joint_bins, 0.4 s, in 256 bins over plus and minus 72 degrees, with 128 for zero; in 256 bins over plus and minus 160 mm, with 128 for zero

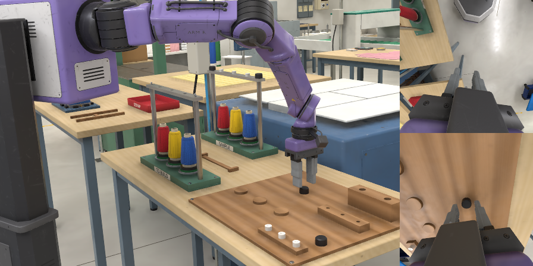R joints 96 62 36 77 -58 -52 -48, 461 -500 37, 0 0 -100, 92 -40 0, 39. L joints 122 89 74 132 -34 -126 -47, 360 330 361, 0 0 -100, -70 72 0, 32. Torso joints 840. Base. Camera -784 -1088 534, 77 58 -25, 59 -81 -6

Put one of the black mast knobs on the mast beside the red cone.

123 125 129 125 130 131 125 105 128 128 128 128 128 128 128 86 128 128 128 128
